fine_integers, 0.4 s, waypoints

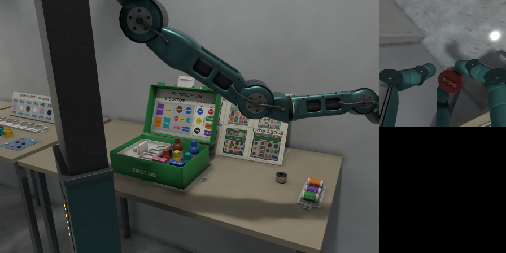R 644 -410 987, 29 -28 -92, -65 65 -40, 32, tips 0 -20 152, 24 14 154, -22 13 154. Base. Camera -217 -803 1391, 43 84 -33, 88 -47 -3
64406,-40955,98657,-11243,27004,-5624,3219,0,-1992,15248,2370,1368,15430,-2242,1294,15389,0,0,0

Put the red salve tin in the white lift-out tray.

58392,-26899,98353,-7889,28851,-5734,1735,0,-1988,15249,1788,1078,15239,-1688,1042,15202,-1,0,-1
